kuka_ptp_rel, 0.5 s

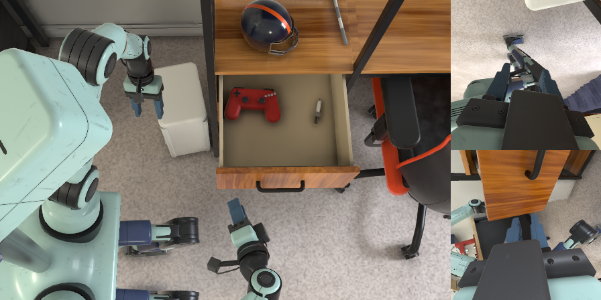R joints 11 34 42 101 21 44 -26, 319 118 680, -23 84 -50, 37 -40 -84, 20. L joints 66 9 -1 121 20 51 -6, 78 424 533, 3 -42 -91, 98 -15 10, 54. Torso joints 22. Camera 293 -83 1795, 0 30 -96, 100 -1 0

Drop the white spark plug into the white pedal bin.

L: PTP_REL {A1 -11.94, A2 -15.94, A3 10.52, A4 4.78, A5 -14.61, A6 13.31, A7 25.96}
L: GRIP(61.0)
